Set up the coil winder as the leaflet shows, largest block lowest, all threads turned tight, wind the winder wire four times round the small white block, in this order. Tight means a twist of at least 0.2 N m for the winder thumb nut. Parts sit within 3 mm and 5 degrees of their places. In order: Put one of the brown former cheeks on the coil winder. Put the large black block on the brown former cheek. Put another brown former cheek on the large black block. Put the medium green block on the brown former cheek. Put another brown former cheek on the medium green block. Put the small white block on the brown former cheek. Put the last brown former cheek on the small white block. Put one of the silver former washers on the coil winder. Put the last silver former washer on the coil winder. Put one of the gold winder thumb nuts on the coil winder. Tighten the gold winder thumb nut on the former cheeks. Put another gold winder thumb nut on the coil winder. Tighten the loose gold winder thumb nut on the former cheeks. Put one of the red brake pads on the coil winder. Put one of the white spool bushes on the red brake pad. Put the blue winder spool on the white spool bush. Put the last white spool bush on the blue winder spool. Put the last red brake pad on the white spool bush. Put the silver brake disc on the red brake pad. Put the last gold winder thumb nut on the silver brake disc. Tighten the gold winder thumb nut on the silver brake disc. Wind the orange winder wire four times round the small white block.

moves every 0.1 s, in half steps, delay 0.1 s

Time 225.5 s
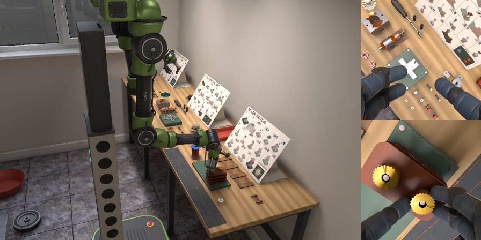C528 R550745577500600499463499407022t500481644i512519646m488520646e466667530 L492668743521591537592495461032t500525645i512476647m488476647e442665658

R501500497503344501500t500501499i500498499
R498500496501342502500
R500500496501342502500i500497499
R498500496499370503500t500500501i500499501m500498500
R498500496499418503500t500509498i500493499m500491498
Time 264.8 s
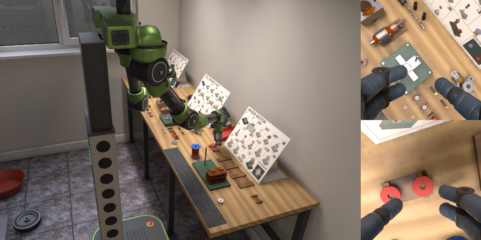C528 R564753657500600500515500401041t500470645i512528647m488528647e512671575 L492693743521591537592495461032t500525645i512476647m488476647e442688657

R498524496e501528515 L498524496
hold
R498502496
hold
hold
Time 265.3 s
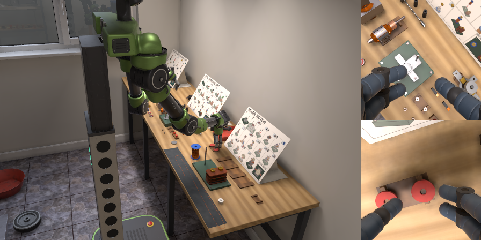C528 R564757657500600500515500401041t500470645i512528647m488528647e511678575 L492697743521591537592495461032t500525645i512476647m488476647e442695658

hold
hold
R500518496
R500534496
R500544496
R500542496
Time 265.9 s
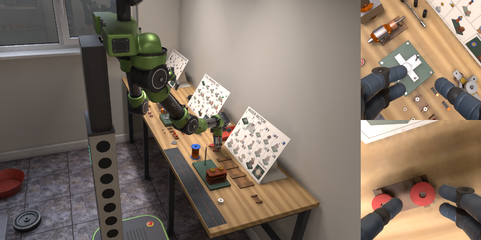C528 R564760657500600500515500401041t500470645i512528647m488528647e512678575 L492697743521591537592495461032t500525645i512476647m488476647e442695658

R499530494499500498500
hold
hold
R497502495500500500500t500503501i500496500m500495500
Rt500504501i500495500
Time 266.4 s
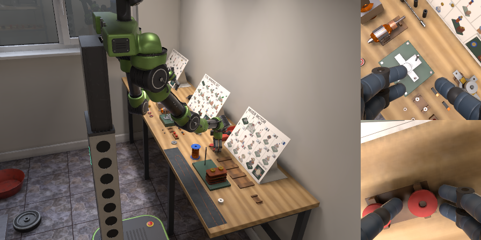C528 R564764657500600500515500401041t500470645i512528647m488528647e514675578 L492697743521591537592495461032t500525645i512476647m488476647e442695658

Rt500504500i500495500m500495500 L501502497
Rt500506500i500495500m500495500
Rt500506500i500495500m500495500
R496502493i500495500m500495500
Rt500506500i500495500m500494500
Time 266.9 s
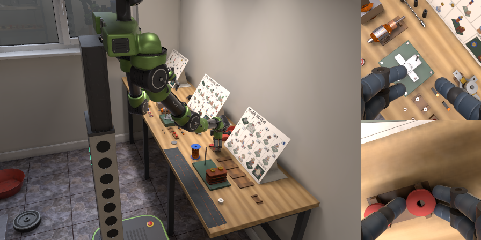C528 R564764657500600500515500401029t500475646i512521647m488521647e514675578 L492698743521591537592495461032t500525645i512476647m488476647e442695658

Rt500503499i500499500m500498499
Rt500506498i500498499m500497499
Rt500509497i500495498m500495498
Rt500510497i500493498m500493498
Rm500492497
Ri500493498
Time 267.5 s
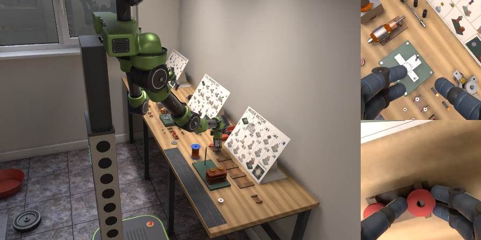C528 R564764657500600500515500401026t500477645i512520647m488520647e514675578 L492698743521591537592495461032t500525645i512476647m488476647e442695658

hold
hold
R497484495500498500500
R494464489500496500500
R488438473500490500500
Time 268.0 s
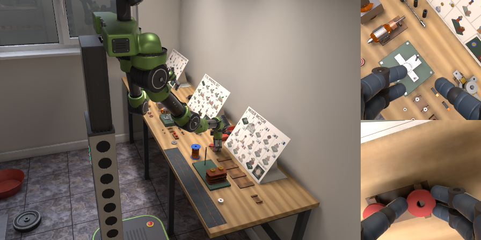C528 R564764657500600500515500401026t500477645i512520647m488520647e514675577 L492698743521591537592495461032t500525645i512476647m488476647e442695658

R477422451500486500500
R467414429498482501500
R463412416498480501500
R459412409498480501500
R458414407498480501500
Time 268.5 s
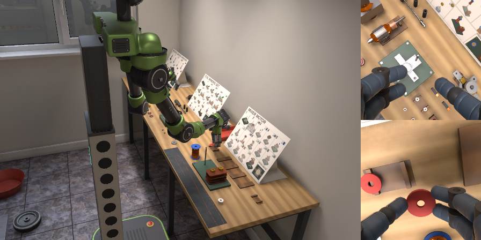C528 R560749648500600500524500403026t500477645i512520647m488520647e505685566 L492698743521591537592495461032t500525645i512476647m488476647e442695658

R457416405498480501500
R457418405498480501500
R456418403498480501500
R456420403498480501500
R457428405498480501500
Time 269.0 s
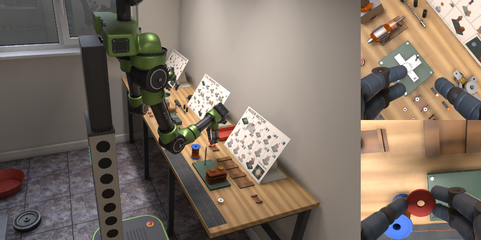C528 R551732630501600500537500407026t500477645i512520647m488520647e495692553 L492698743521591537592495461032t500525645i512476647m488476647e442695658

R461438412498478501500
R469458428498480501500
R478476449498484501500
R489492470498490501500
R494498485
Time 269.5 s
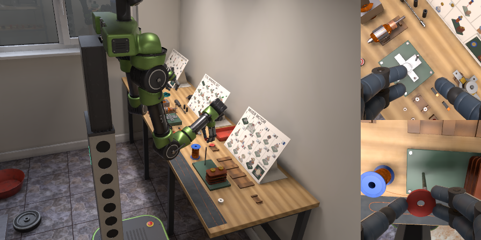C528 R544720614501600500550499413026t500477645i512520647m488520647e489695546 L492698743521591537592495461032t500525645i512476647m488476647e442695658

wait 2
R498502496
R498502496
hold
R498504496
R498518496501500497500
